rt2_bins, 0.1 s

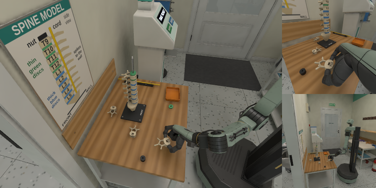R 452 496 76, 39 43 -81, 76 -65 2, 21, tips 22 28 129, 23 84 130, 8 54 76, -14 50 68. Base. Camera 319 886 825, 43 -57 -71, -80 -59 -1

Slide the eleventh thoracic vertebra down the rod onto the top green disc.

0 136 127 145 129 127 125 241 128 128 128 128 128 128 128 128 128 128 128 128 128 128 128
